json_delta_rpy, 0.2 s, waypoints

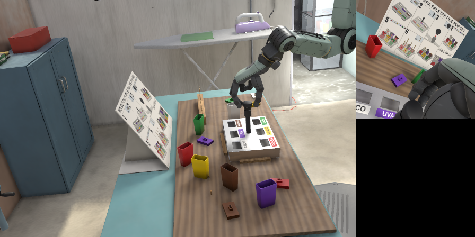R 397 329 184, -1 -1 -100, 100 6 -1, 41, tips 20 26 149, 31 87 151, 8 86 150, -14 49 72. Base. Camera 102 1487 724, 41 -80 -44, -91 -40 -12

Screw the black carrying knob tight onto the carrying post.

{"arm": {"position": {"x": 0.1, "y": 0.3, "z": -0.2}, "rotation": {"roll": 0.5, "pitch": -0.2, "yaw": 16.3}, "grip": 0.35, "thumb": {"thumb_x": 0.1, "thumb_y": 0.2, "thumb_z": 0.0}, "index": {"index_x": 0.0, "index_y": -1.1, "index_z": -0.5}, "middle": {"middle_x": 0.0, "middle_y": 0.2, "middle_z": 0.0}, "ring": {"ring_x": 0.0, "ring_y": -0.9, "ring_z": 5.9}}}
